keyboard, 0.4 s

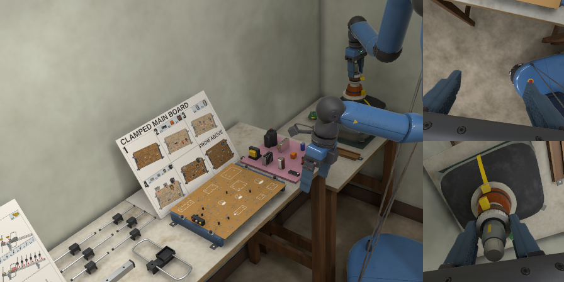R 545 896 1964, 0 100 1, -80 0 -61, 48. L 194 810 1080, -20 98 -1, 63 14 76, 94. Base. Camera 1174, -6 51 86, 99 12 0

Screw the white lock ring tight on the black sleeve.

R> e8 x9
